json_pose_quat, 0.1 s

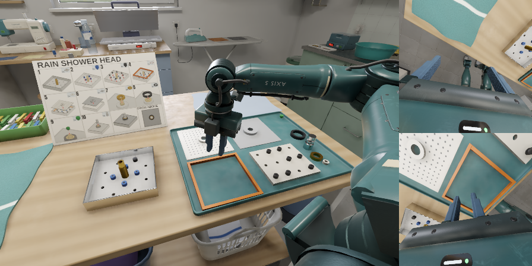R 406 -314 97, 1 0 -100, -89 -46 -1, 25. L 480 244 253, 0 0 -100, 0 -100 0, 110. Base. Head -35 36. Camera 101 -50 443, 67 -46 -59, -57 -82 0
{"right": {"position": [0.406, -0.314, 0.097], "rotation": [0.002, -0.855, 0.519, -0.005], "gripper": 0.025}, "left": {"position": [0.480, 0.244, 0.253], "rotation": [0.000, 1.000, 0.001, 0.000], "gripper": 0.110}, "base": [0.000, 0.000, 0.000], "head": [-0.602, 0.626]}

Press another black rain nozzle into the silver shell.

{"right": {"position": [0.367, -0.356, 0.097], "rotation": [-0.003, -0.851, 0.525, -0.006]}}
